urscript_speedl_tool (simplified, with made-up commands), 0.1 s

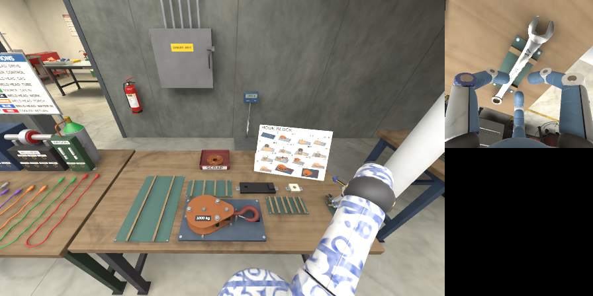R 589 707 461, -1 100 1, 100 1 0, 34, tips 0 -25 133, 22 12 133, -22 13 133. Base. Camera 744, 0 60 80, 100 0 0

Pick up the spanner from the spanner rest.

speedl(in_tool([-0.005, -0.008, 0.082, 0.00, 0.00, 0.00]), a=5)
rq_move(193)
set_thumb([0.000, 0.000, 0.000])
set_index([0.000, 0.000, 0.000])
set_middle([0.000, 0.000, 0.000])
set_base([0.000, 0.000, 0.00])
